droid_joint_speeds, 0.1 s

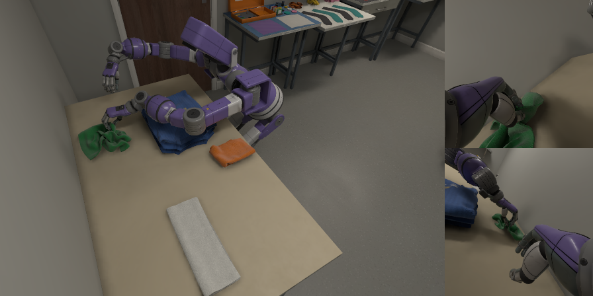R joints 120 58 -64 67 120 -68 -51, 651 -301 892, 17 26 -95, 55 78 31, 36, tips 15 22 124, 21 72 125, 4 73 125, -13 73 122. L joints 125 13 -89 79 25 -59 74, 737 -65 850, 48 -8 -88, -86 16 -48, 0, tips 16 -42 123, 21 -57 125, 4 -56 124, -12 -54 122. Torso joints 221. Base. Camera 728 1020 1697, -34 -59 -73, -87 49 2

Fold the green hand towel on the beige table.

[0.01, 0.01, 0.01, 0.03, -0.01, -0.01, 0.03, 0.62, -0.001, -0.010, 0.000, 0.000, 0.000, 0.000, 0.000, 0.000, 0.000, 0.000, 0.000, 0.000, 0.05, 0.00, 0.04, 0.01, 0.07, -0.03, -0.06, 1.00, 0.000, 0.000, 0.000, 0.000, 0.000, 0.000, 0.000, 0.000, 0.000, 0.000, 0.000, 0.000, 0.000, 0.000, 0.000, 0.00]
